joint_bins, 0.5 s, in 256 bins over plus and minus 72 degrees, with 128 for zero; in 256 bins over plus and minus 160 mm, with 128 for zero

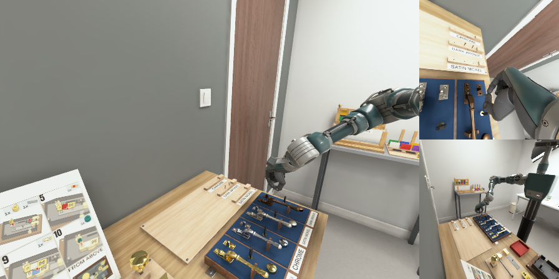R joints 11 82 -46 123 22 -70 100, 389 -388 75, -3 -4 -100, 74 -67 0, 0, tips 18 36 106, 19 51 108, 7 44 69, -10 41 61, -22 40 55. Torso joints 836. Base. Camera 302 313 484, 45 -84 -30, -88 -48 1

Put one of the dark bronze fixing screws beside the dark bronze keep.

126 126 127 126 124 129 131 0 128 128 128 128 128 128 128 128 128 128 128 128 128 128 128 128 128 128 128
